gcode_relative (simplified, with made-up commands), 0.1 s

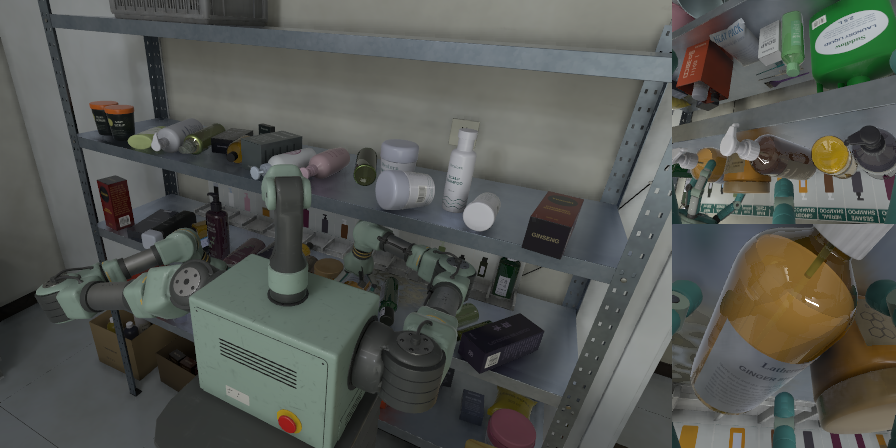R 559 103 1025, 21 23 -95, -5 97 23, 119, tips 0 -67 147, 58 34 147, -58 34 147. L 326 395 1026, 46 -25 -85, 2 96 -27, 142, tips 0 82 147, 71 -41 147, -71 -41 147. Base. Camera -451 -301 1766, 81 38 -44, 45 -89 5

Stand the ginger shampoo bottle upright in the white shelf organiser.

T1 G91 G1 X3.3 Y1.6 Z-4.4 A-1.9 B-1.7 C-0.6 S119.1
